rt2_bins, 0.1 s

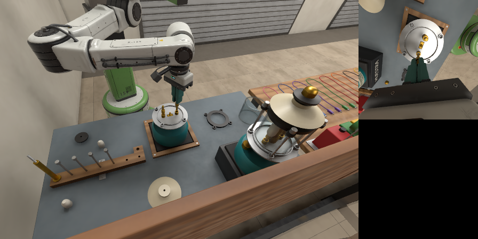R 707 20 212, 1 -1 -100, -97 -26 -1, 7. Base. Camera 1107 -257 637, -54 39 -75, 55 83 4

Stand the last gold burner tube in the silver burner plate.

0 129 128 124 128 128 128 243 128 128 128
